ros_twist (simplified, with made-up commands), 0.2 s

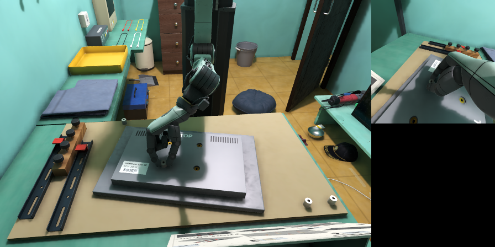R 676 -20 76, 45 10 -89, 22 -97 0, 2, tips 21 42 148, 22 73 150, 8 54 76, -14 52 68. Base. Camera 1128 142 595, -76 -16 -62, -20 98 -1

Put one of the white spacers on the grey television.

twist: {linear: {x: -0.013, y: -0.003, z: -0.009}, angular: {x: 0.13, y: -0.46, z: 0.00}}
gripper: {position: 0.000}
thumb: {thumb_x: -0.008, thumb_y: -0.037, thumb_z: 0.011}
index: {index_x: -0.007, index_y: 0.038, index_z: 0.011}
middle: {middle_x: 0.000, middle_y: 0.000, middle_z: 0.000}
ring: {ring_x: 0.000, ring_y: 0.000, ring_z: 0.000}
cmd_vel: {linear: {x: 0.000, y: 0.000}, angular: {z: 0.00}}
